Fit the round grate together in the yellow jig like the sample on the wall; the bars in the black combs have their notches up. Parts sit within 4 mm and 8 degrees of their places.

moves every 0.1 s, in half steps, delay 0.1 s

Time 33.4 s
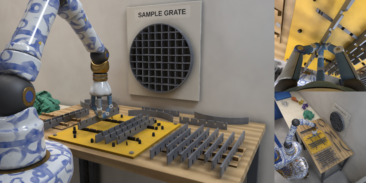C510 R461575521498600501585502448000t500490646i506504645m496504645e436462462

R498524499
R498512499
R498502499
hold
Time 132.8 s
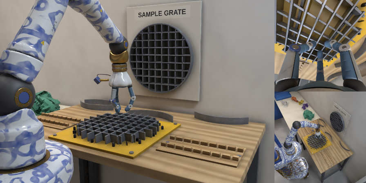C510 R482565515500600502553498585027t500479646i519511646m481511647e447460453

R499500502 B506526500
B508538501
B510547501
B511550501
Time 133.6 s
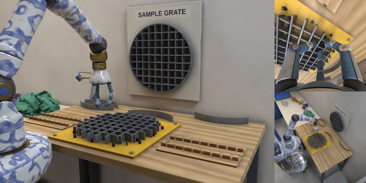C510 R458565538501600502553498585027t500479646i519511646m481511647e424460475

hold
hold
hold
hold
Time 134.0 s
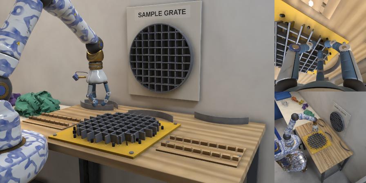C510 R455565541500600502553498585027t500479646i519511646m481511647e420460479

hold
hold
R496500511500484500500t500499500
R491502525501464498500
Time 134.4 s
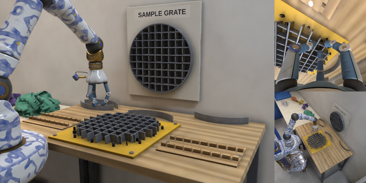C510 R455565541500600502552498586027t500479646i519511646m481511647e420460479

R489502537501446498500i501500500
R486502542501434498500
R484504546501430498500
R483504548502428496500
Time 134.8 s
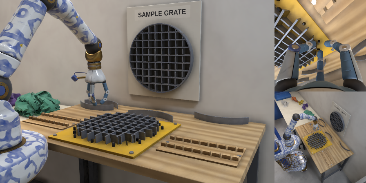C510 R452565549501600502513498599028t500478646i519511646m481511647e422462482

R484504550502428496500
R482504549500428496500
R483502548500428496500
R483502548500428496500
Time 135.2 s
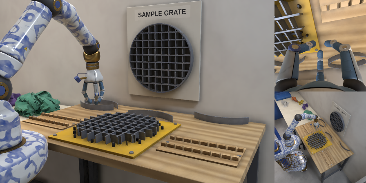C510 R449566560502600503460498592028t500478646i519511646m481511647e425467487

R485504549500428496500
R485504549502428496500
R483502548502428496500
R483502548501430494500
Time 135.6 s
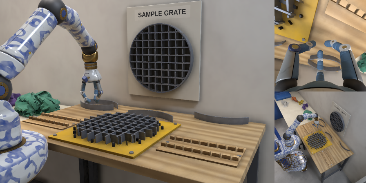C510 R445567570502600505419499559028t500478646i519511646m481511647e427472493

R482504549501430494500
R482504549500428496500
R483504548498428495500
R485504549499428493500
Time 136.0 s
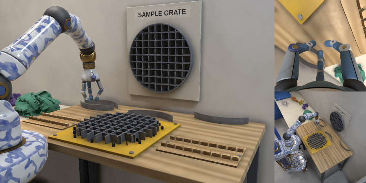C510 R442568580503600506400503510028t500478646i519511646m481511647e429479499

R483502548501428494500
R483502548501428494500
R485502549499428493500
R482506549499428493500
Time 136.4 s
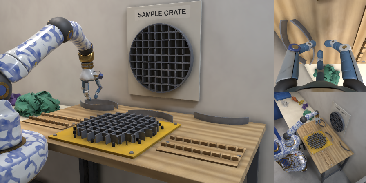C510 R438568591504600507410507458028t500478646i519511646m481511647e429488505

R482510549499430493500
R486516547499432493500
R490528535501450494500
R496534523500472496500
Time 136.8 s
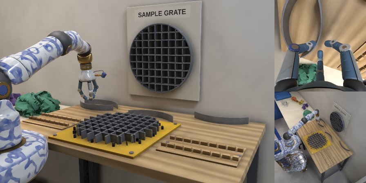C510 R435571601505600508441510419028t500478646i519511646m481511647e425500514

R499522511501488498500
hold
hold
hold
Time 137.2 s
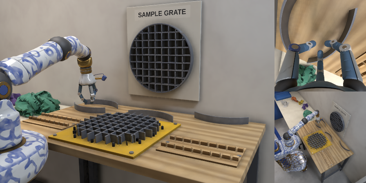C510 R435575603505599509449510415028t500478646i519511646m481511647e424505516

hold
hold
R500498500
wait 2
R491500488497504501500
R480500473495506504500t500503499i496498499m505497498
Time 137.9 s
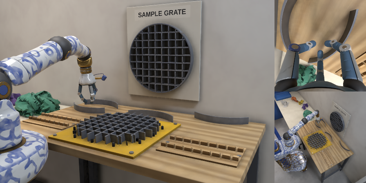C510 R435575603505599509449511415028t500478646i519511646m481511647e424505516

R470498459492508507500t500501500i499500500m500499500
R465500451489510508500t500503499i497498499m504498499
R468500458490510506500t500499501i501500501m498501501
R477500467493506505500
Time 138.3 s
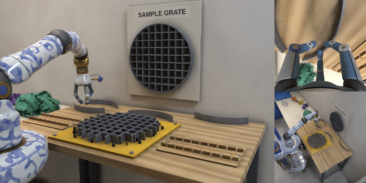C510 R429575595502600504443504418024t500480646i518510646m483509646e425498512

R487498482
hold
hold
hold
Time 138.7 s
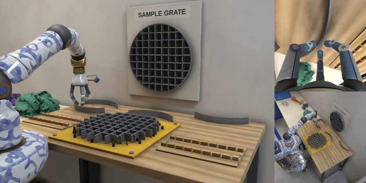C510 R426575591500600501441501419026t500479647i519510647m482510647e426494510

R496516498499502502500t500506500i495498500m504498500
R495532497499504502500
R496538498t500506500i495497500m504498500
R498532499t500506500i495497500m505497500
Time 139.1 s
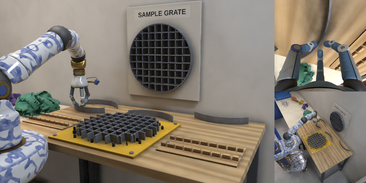C510 R425578590499600500440500420020t500483647i516509647m484509647e426496511

R501520498t500506500i495497500
Rt500500499i495497500m505497500
Ri495497500m505497500
Ri495497500m505497500
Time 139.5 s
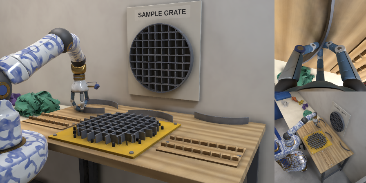C510 R425583590499600500440500420009t500487647i511506647m489507647e427497512

Ri499499499m505497499
Rt500504499i494496497m505497497
Rt500511495i487492490m512493491
Rt500517492i479488485m519489485
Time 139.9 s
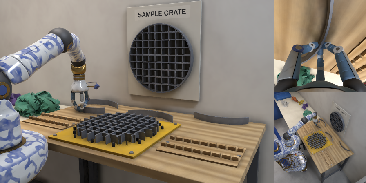C510 R425583590499600500440500420004t500486646i507504647m493504646e427497512

Rt500517490i479488483m520488484
Ri479488484
R500498500t500516491
R500494500
R500476500
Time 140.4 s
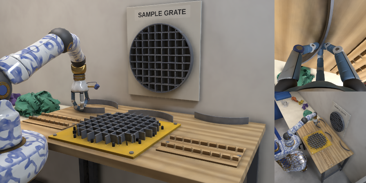C510 R425583590499600500440500420000t500488645i505504645m495503645e427497512

R502456501
R503436499501502498500
R505426491499506497500
R509438471499520497500
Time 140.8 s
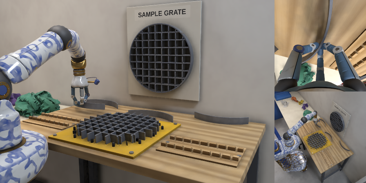C510 R425575590500600500439500421001t500488646i505503645m495503645e426494510

R517458448499536497500
R523478424499554497500
R525490409497566496500
R527494401498572495500
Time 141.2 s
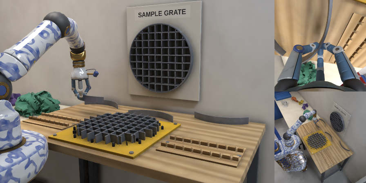C510 R428566580502600500422501438001t500488646i505503645m495503645e427482502

R530494400499572493500
R530494400499572493500
R530494400498574495500
R528494399501572494500
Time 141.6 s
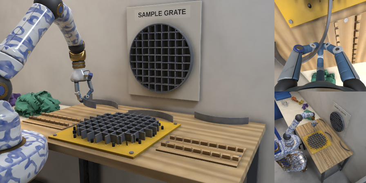C510 R434565559506600498401505486001t500488646i505503645m495503645e425467487

R526496403501570494500
R524500410501564494500
R522508426501554494500
R514518453498536495500
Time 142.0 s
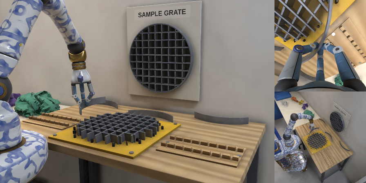C510 R440565539508600496407509536001t500488646i505504645m495503645e419458475

R505524478498518499500
R501518494
R502506496498500499500
hold
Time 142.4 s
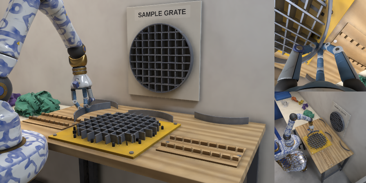C510 R442570533509599495415510551001t500488646i505503645m495503645e419457474

hold
R501510503501500503500
R501522503500502504500
R501528503501502503500
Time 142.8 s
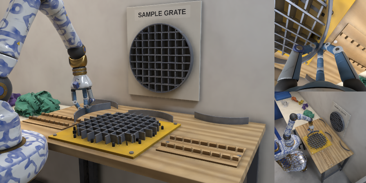C510 R442571532509599495415510551001t500488646i505503645m495503645e419457474

R502528501
R500526500
R498524499
R498514499
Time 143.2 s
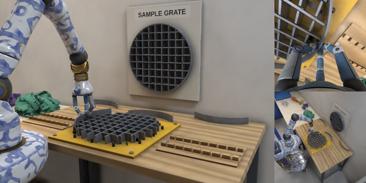C510 R442577533507600495415509552001t500488646i505503645m495503645e422460478

hold
hold
Rt500508496i489494493m510494493
R502494501t500501500i499500500m501500500
